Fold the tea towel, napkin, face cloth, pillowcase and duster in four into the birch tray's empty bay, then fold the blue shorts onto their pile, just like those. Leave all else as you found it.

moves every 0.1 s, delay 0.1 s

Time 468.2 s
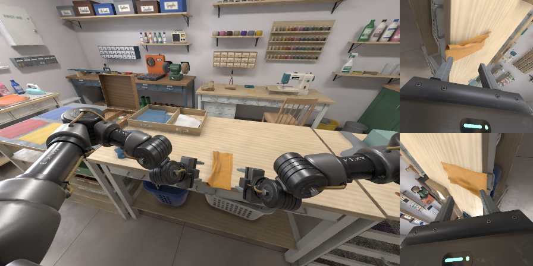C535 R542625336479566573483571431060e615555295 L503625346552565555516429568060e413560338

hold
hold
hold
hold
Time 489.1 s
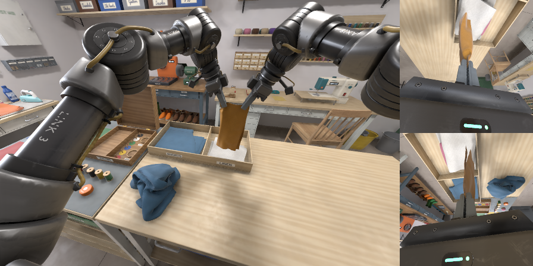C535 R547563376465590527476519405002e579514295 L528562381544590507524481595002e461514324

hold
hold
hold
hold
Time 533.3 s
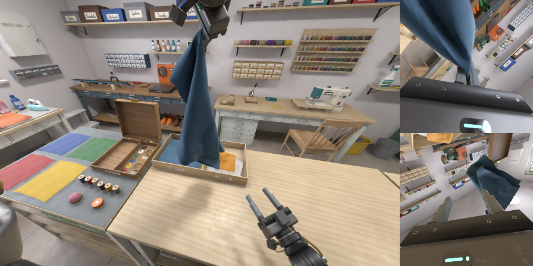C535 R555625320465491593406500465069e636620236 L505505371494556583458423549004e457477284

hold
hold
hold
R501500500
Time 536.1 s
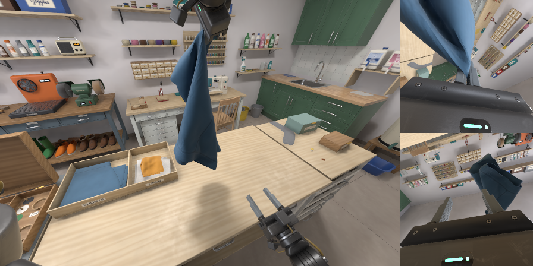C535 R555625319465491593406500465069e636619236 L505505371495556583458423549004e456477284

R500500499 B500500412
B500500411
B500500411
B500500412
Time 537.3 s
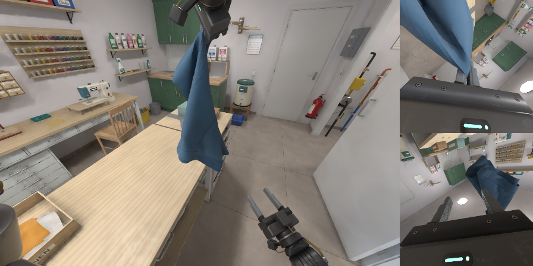C535 R555625319466491593406500465069e637620232 L505505371495556583458423549004e458477285

B500500437
R499500500 B500500442
B500500448
R499500500 B500500454
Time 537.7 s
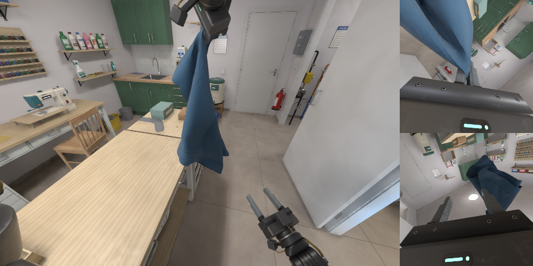C535 R555625319466491593406500465069e636620236 L505505371495556583458423549004e457477284

L498499499 B500500459
R499499500 B500500466
R499499500 B500500472
L498500500 B500500478
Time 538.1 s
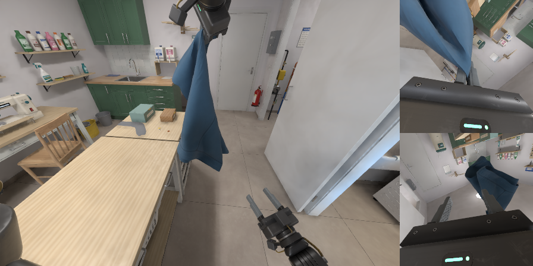C535 R555625320466491593406500465069e636620235 L505505371495556583458423549004e457477284

R499500500 B500500484
R498500501500499500500 L498500500 B500500490
hold
B505500500
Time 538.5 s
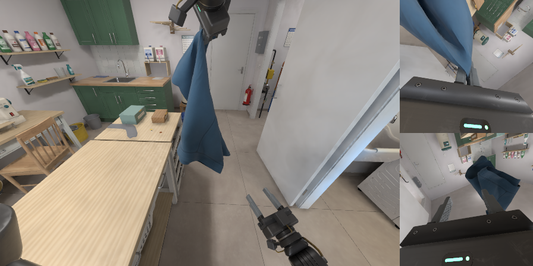C535 R555625320465491593406499465069e636620236 L505505371495556583458423549004e456477284

B512500501
R501500501 B520500501
B527500500
B535500500
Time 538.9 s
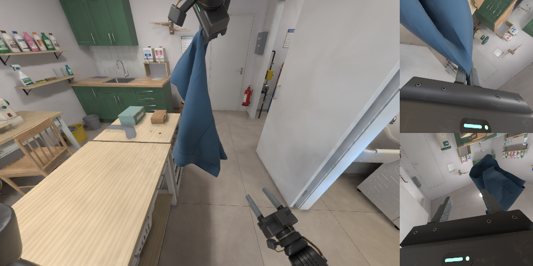C535 R555625320465491593406500465069e637620239 L505505371495555583458423549004e457477287

B542500500
B547500500
B553500500
B558500500
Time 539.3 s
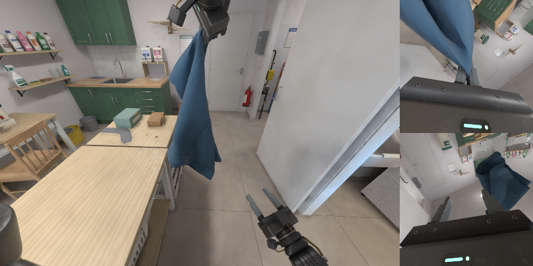C535 R555625320465491593406500465069e636619237 L505505371495556583458423549004e456477285

B563500500
B567500500
B571500499
B572500499
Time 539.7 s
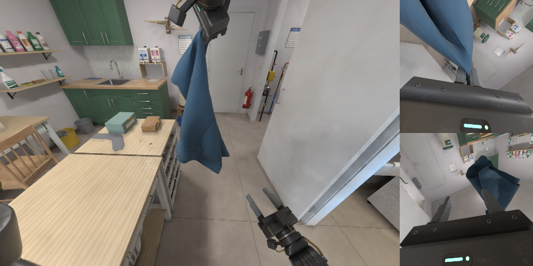C535 R555625320465491593406500465069e637619240 L505505371495556583458423549004e457477288

B574500500
B574500500
B575500500
B573500500
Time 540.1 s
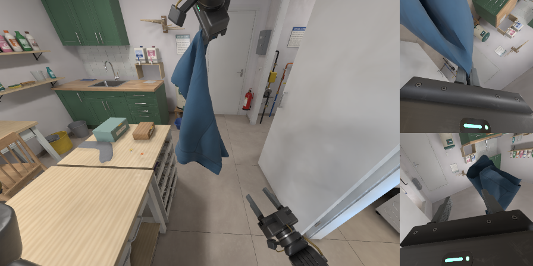C535 R555625320465491593406500465069e636619237 L505505371495556583458423549004e456477284

B572500500
B569500499
B567500499
B562500500
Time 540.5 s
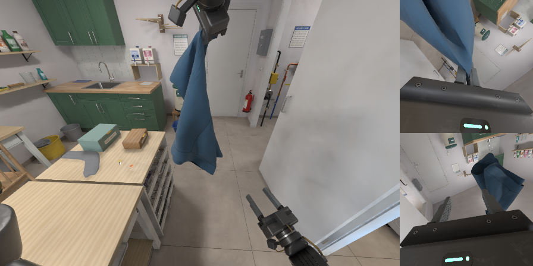C535 R555625320465491593406500465069e636619236 L505505371495556583458423549004e456477284

B558500500
B552500500
R499499498 B546500500
B540500500
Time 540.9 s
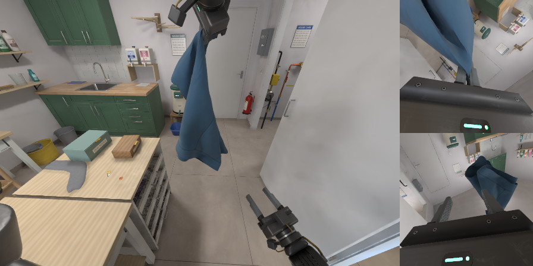C535 R555625320465491593406499465069e636619236 L505505371495556583458423549004e456477283

B533500500
B526500500
B518500500
B510500500
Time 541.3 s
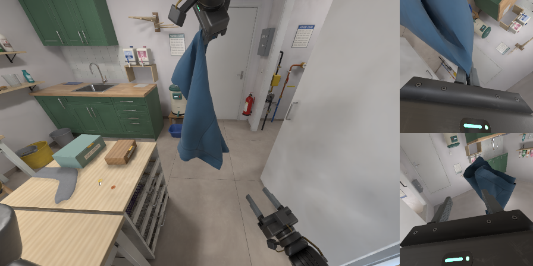C535 R555625319465491593406499465069e636619236 L505505371495556583458423549004e456477284

hold
B500500504
B500500511
B500500519
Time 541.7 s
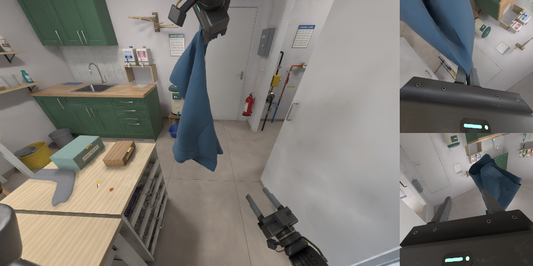C535 R555625320465491593406499465069e636619236 L505505371495556583458423549004e456477284

B500500525
L498501502 B500500531
B500500538
R499499499 L498498498 B500500544
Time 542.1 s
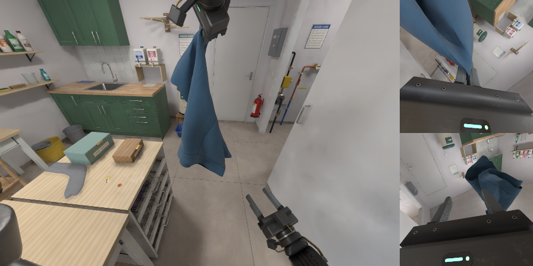C535 R555625320465491593406499465069e636619236 L505505371495556583458423549004e456477284

L498498498 B500500549
R499500500 L498499499500499500500 B500500555
R499500501 B500500560
B500500565
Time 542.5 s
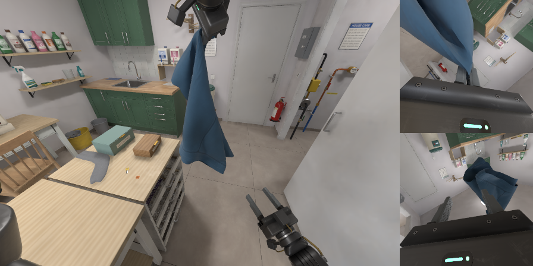C535 R555625320465491593406500465069e636620237 L504505371495556583458423549004e456477284

B500500569
B500500573
B500500576
R499500499 L499499499 B500500581
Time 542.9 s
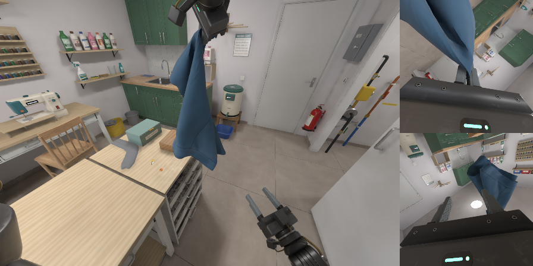C535 R555625320465491593406499465069e635620241 L504505371494556583458423549004e454477283

R499500500 B500500582
B500500584
L499499499 B500500587
B500500588
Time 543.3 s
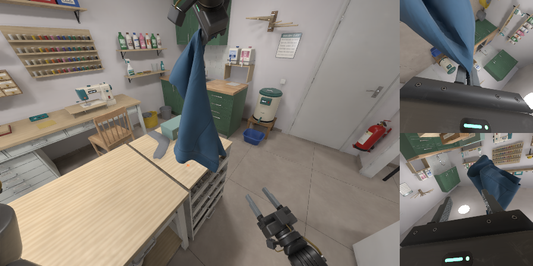C535 R554625320465491593406499465069e636620236 L504505371494556583458423549004e456477284

B500500589
B500500588
B500500589
B500500587
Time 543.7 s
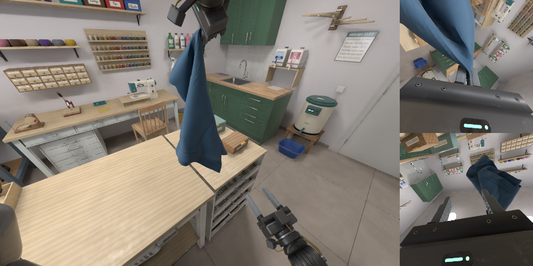C535 R554625320465491593406500465069e635620241 L504505371494556583458423549004e453477283

B500500586
B500500583
B500500582
B500500578
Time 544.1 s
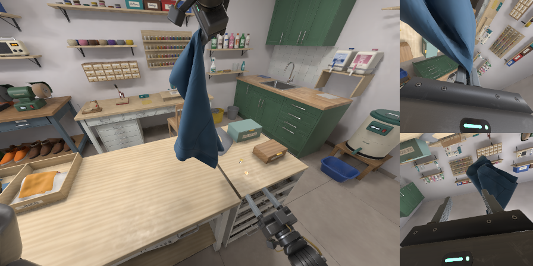C535 R554625320465491593406499465069e636620237 L504505371494556583458423549004e456477284

B500500576
B500500573
B500500567
B500500563
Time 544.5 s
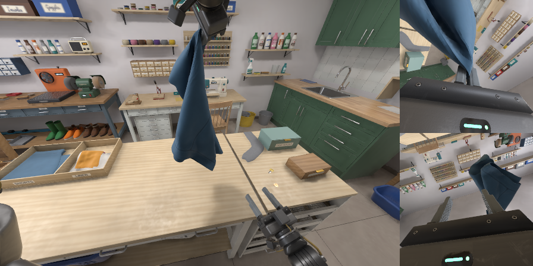C535 R554625320465491593406500465069e635620240 L504505371494556583458423549004e454477283

B500500557
L501499498 B500500552
B500500547
R501500499 L501499499 B500500541
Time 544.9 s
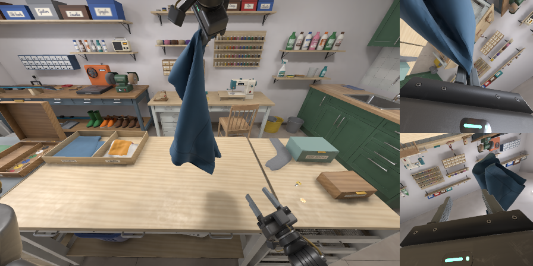C535 R554625320465491593406500465069e636620239 L504505371494556583458423549004e455477283

B500500535
B500500528
L501499499 B500500522
B500500515
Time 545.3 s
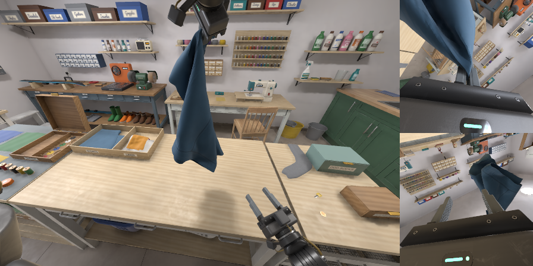C535 R555625320465491593406500465069e636620236 L504505371494556583458423549004e456477284

R501499499 L502499499 B500500509
hold
R501500499
hold
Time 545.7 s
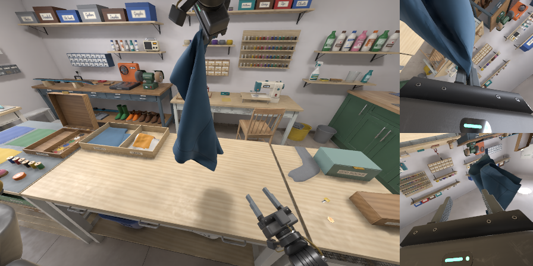C535 R555625320465491593406500465069e636619236 L505505371494556583458423549004e457477284

hold
hold
hold
hold
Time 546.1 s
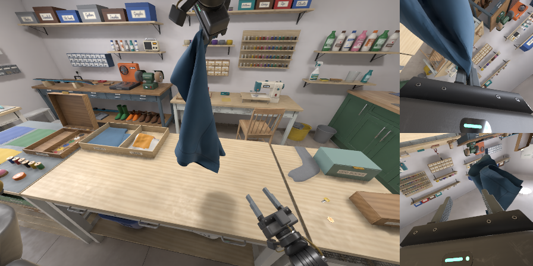C535 R555625320465491593406500465069e636619236 L505505371494556583458423549004e456477284

hold
hold
hold
hold
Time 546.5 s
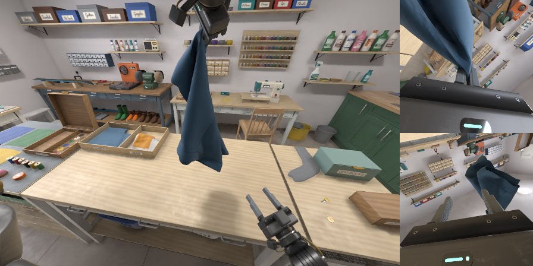C535 R555625320465491593406500465069e636619236 L505505371494556583458423549004e456477284

hold
hold
hold
hold
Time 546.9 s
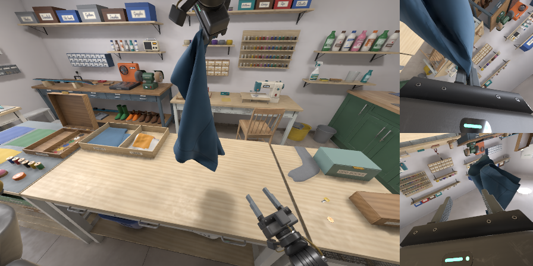C535 R555625320465491593406500465069e636619236 L505505371494556583458423549004e457477284

hold
hold
hold
hold
